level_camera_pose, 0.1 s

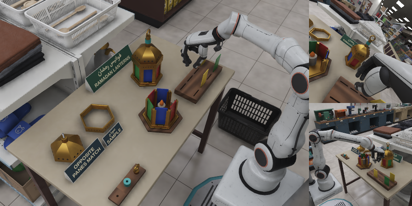R 219 883 1029, -3 100 1, -85 -3 53, 14, tips 21 49 177, 34 84 178, 9 84 178, -14 57 94, -31 56 84. Base. Camera 1059, 4 75 66, 100 -5 0
R555721507497600501415497553014t500500500i500500500m500500500r500500500l500500500 B500500500

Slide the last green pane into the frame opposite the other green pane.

R565722516499600501416499554014m500499500r500500499
